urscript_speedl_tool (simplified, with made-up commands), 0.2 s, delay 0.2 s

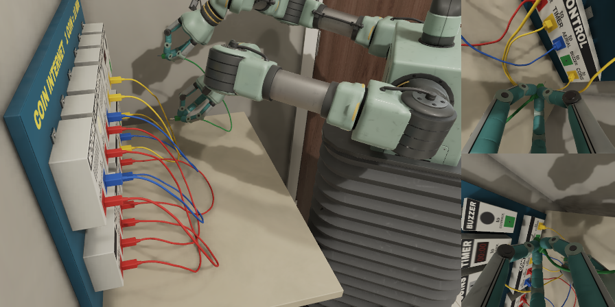R -168 371 994, -74 67 11, 66 75 -11, 5, tips 0 -6 145, 12 5 145, -11 5 145. L -137 534 938, -74 64 -19, -63 -77 -15, 5, tips 0 6 144, 11 -4 146, -12 -5 145. Base. Camera 1504, 0 58 81, 100 0 0

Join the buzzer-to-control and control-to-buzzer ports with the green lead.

right: speedl(in_tool([0.009, -0.054, 0.140, 0.04, -0.45, -0.35]), a=5)
right: rq_move(255)
right: set_thumb([0.000, 0.000, 0.000])
right: set_index([0.000, 0.000, 0.000])
right: set_middle([0.000, 0.000, 0.000])
left: speedl(in_tool([-0.028, 0.068, 0.130, 0.00, 0.00, 0.00]), a=5)
left: rq_move(255)
left: set_thumb([0.000, 0.000, 0.000])
left: set_index([0.000, 0.000, 0.000])
left: set_middle([0.000, 0.000, 0.000])
set_base([0.000, 0.000, 0.00])
